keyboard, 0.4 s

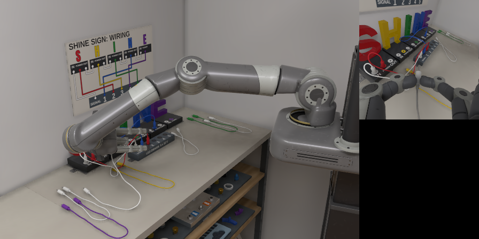R -242 643 1275, 19 50 85, 98 -17 -12, 4, tips 0 -16 159, 30 125 156, 0 11 161, -30 121 160. Base. Camera 804, 0 40 92, 100 1 0

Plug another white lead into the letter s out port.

> d28 r35 w43 k12 e30 j19 x4
